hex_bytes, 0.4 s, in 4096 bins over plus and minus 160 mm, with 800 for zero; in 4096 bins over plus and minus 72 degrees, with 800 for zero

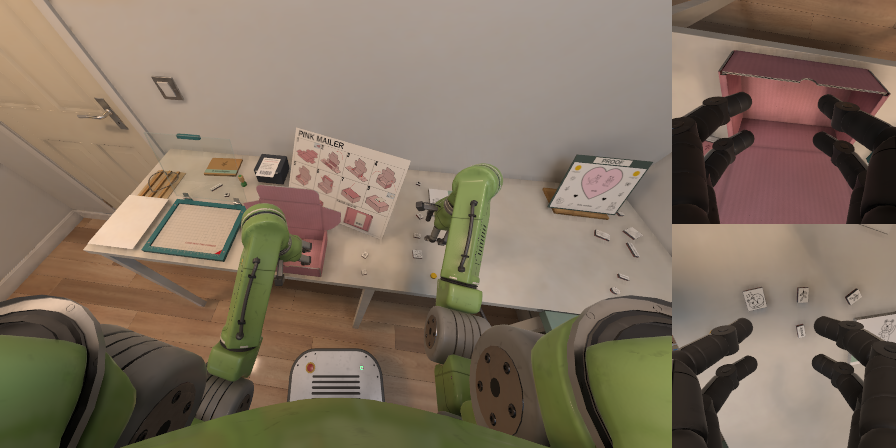R 306 586 382, 5 98 20, 20 -20 96, 49, tips 19 -33 146, 18 32 146, -18 33 147, -18 -33 146. L -129 584 288, 0 96 26, -100 0 1, 53, tips 18 35 147, 18 -34 147, -18 -35 147, -18 35 147. Base. Head 0 56. Camera 734, 0 83 56, 100 0 0

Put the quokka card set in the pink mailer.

7FA8008018008008009C78008008008008008008008008008008008008017FA7FE8008008009318008008008008008008008008008008008009ED3BD840800800
